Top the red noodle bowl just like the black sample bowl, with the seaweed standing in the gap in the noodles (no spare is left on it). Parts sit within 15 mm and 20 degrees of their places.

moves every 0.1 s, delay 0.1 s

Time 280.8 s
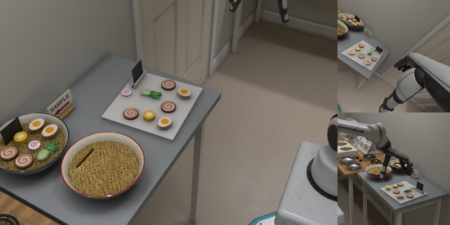C544 R567666530500600499410500544136t521485675i530648677m506649678r482650673l460647646e618604419

hold
Ri499500500m500498500
Ri497500500m500473498r500485502l500497502
Ri494500500m501437479r501441491l502469509
Ri493500499m502424446r502417458l509424494
Rm503448440r503433425l510416454
Rm502480459r502472437l506449436
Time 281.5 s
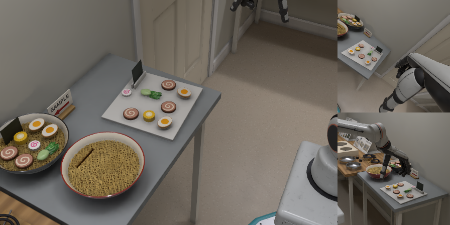C544 R567666530500600499410500544109t521484675i524647677m507582652r483585659l464605654e618604419

Rm501496485r501496469l501488453
R500500500m500499492r501500493l500501483
Ri500501500m500500494r501500497l501501493
R496501499500502500500t500506501i500496500r500500498l501501495
R490504497500504500500t500511501i500490500
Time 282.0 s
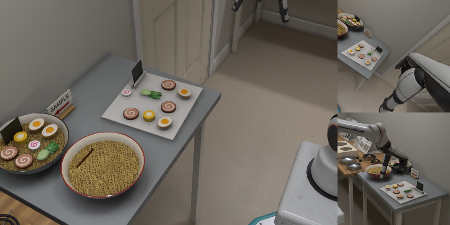C544 R567666530500600499410500544097t521484675i522643678m509562607r486557595l469554588e618604419

R481508495500508500500t500514501i500488500
R472512493501513500500t500513500i500489500
R465516492501516501500t500512500i500488500
R462518491501517501500t500512500i500489500
R462518491501517501500t500512500i500489500
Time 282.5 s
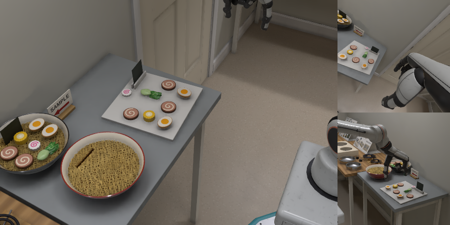C544 R555672528500600499420501560069t522504677i522625678m509562606r486557594l470555585e620604416

R462517491502517501500t500511500i500488500
R464517491502516501500t500510500i500488500
R465517491501516502500t500510500i500488500
R466518492501516502500t500510500i500489500
R465520492501516501500t500510500i500495500
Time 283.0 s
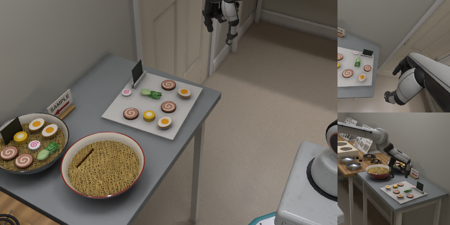C544 R535682523500600499443501582041t522521677i522606678m509562606r486557594l470555585e621604419

R465521492501516501500t500504500
R464523492501517501500t500504499i500492498m500500499r500500499l500500499
R464524492501517500500t499500500i499498500m500501500r500501500l501500500
R463526492501518500500t500499500m500500501r500500501
R464528492500518501500t501509499i501494499m500500498r500500498l500500499
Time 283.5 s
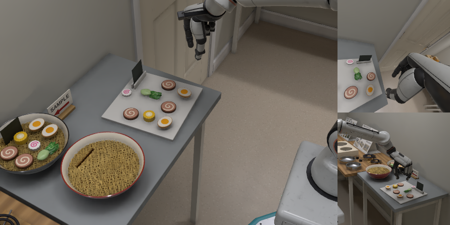C544 R516694520500600500473500596027t521531676i522597677m509562605r486557593l470555584e611604429

R467530492500518501500t500501500i499500500m500500501r500499500l500500501
R469532493500518500500t500501500i500499500m500500501r500500501l500500501
R469529493500518500500t499499501i499504501r500500501l500500501
R466526492500518501500
R467522492500516501500t500501500
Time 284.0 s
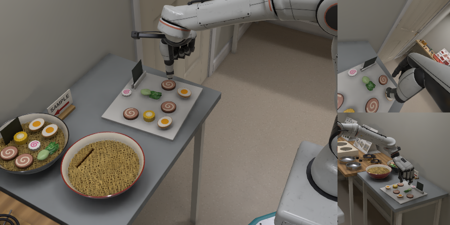C544 R497711516500600501509499600026t521533676i522598678m509562606r486557594l470555585e586610439

R471520493500515500500
R480516495500511500500
R490512497500506500500
R497506499500503501500
R501502500500501501500
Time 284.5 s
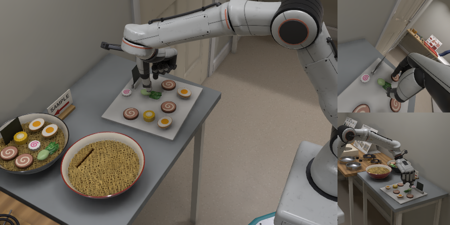C544 R483721513501600501533499594025t521534676i521599678m509562606r486557594l469555585e568621444

hold
hold
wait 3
R501498500
hold
hold
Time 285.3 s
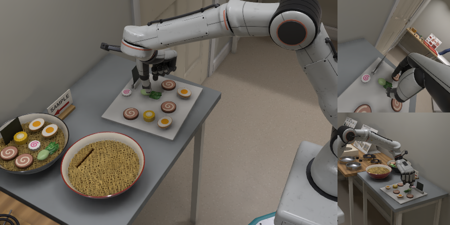C544 R483722513500600501534499594025t521534676i521599678m509562606r486557594l469555585e567621444

hold
R503503500
R505508500500499500500
R505512500
R504514500500499500500
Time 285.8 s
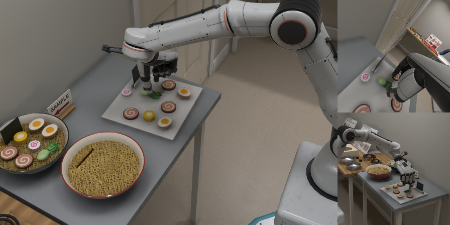C544 R484724513500600501533499595025t521534676i521599678m509562606r486557594l469555585e568621444

R502514500
R501513500
R501507499
hold
hold
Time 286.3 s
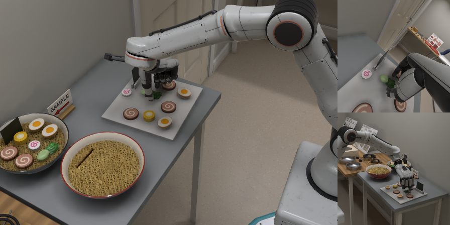C544 R485731512501600501532499595025t521534676i521599678m509562606r486557594l469555585e566622445

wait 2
R501501500
R501504500
R501505500
R501505500
R501505500
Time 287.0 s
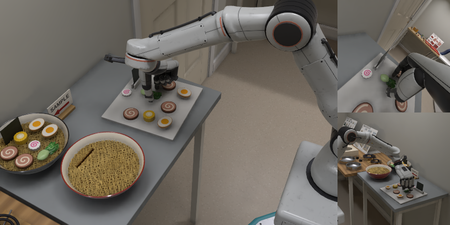C544 R485732512501600501532499595025t521534676i521599678m509562606r486557594l469555585e566622445

R501505500
R501499500
hold
Ri500500499
hold
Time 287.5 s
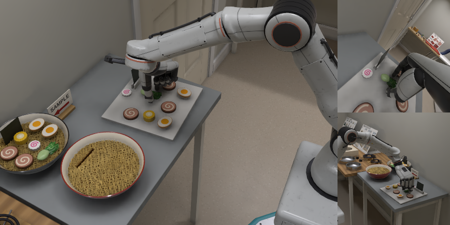C544 R484733512500600501532499595025t521534676i521599678m509562606r486557594l469555585e565623445

hold
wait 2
Rt500499501
Rt500504500i500497500
R501500500
Rt500505500
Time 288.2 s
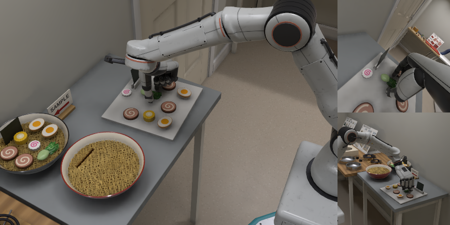C544 R485733512500600501532499595024t521534677i522598677m509562606r486557594l469555585e565623445

Rt500504500i500497500
Rt500504500
Rt500505500i500497501
Rt500505500i499497501
Rt500505500i500496500
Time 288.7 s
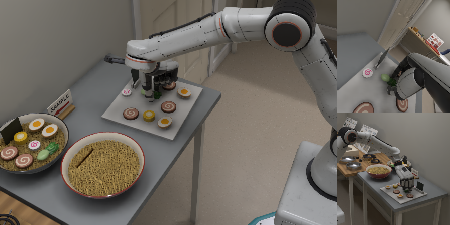C544 R484733512500600501532499595017t521540677i522595678m509562606r486557594l469555585e565623445

Rt500505500i500493500
Rt500503499i500495499m500500499l501500499
Rt501507498i501492498m500500496r500501497l501501497
Rt501509497i501492497m500499495r500500496l501501496
R502499500i501492498m500500495r500500496l501501496
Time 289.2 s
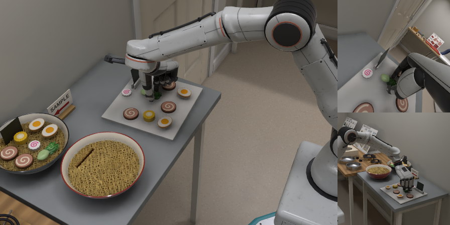C544 R484733512500600501532499595014t521542677i522591679m509562604r486557593l470556584e565623445

R502496500m500500495r500500496l501501496
R501489500500499500500m500500496r500500496l501501497
R501482499500497500500t500509498i501491498m500500496r500501496l500501497
R500475494500493500500m500500496r500501496l500501497
R498469485500488500500m500500496r500501496l500501497
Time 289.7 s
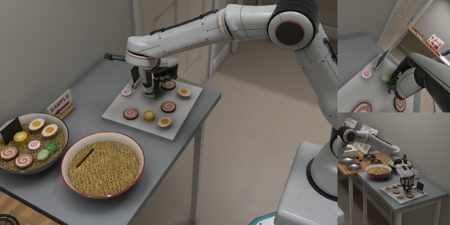C544 R485729512500600501530499595013t522543676i522591678m509562597r486557586l470558578e567621444

R497470474500485500500m500500496r500501496l500501497
R495474463500483500500m500501496l500501497
R493482456500482500500t501509498r499502498
R492488454500482500500m500502498r499502498
R492492453500482500500
